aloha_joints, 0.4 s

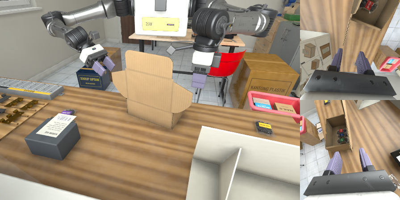R joints 66 60 -76 114 98 -39 -26, 510 -174 198, 28 74 -61, 93 -36 -1, 48. L joints 86 31 -82 78 86 -95 -56, 622 184 228, -1 0 -100, -97 22 1, 40. Torso joints 288. Base. Camera 1151 102 480, -83 -12 -54, -15 99 1
[1.493, 0.534, -1.424, 1.354, 1.494, -1.666, -0.985, 0.42, 1.158, 1.045, -1.322, 1.987, 1.706, -0.686, -0.455, 0.51, 0.288, 0.000, 0.000, 0.000]

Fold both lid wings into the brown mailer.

[1.509, 0.473, -1.438, 1.242, 1.486, -1.663, -1.166, 0.42, 1.155, 1.045, -1.323, 1.985, 1.707, -0.684, -0.460, 0.51, 0.290, 0.000, 0.000, 0.000]
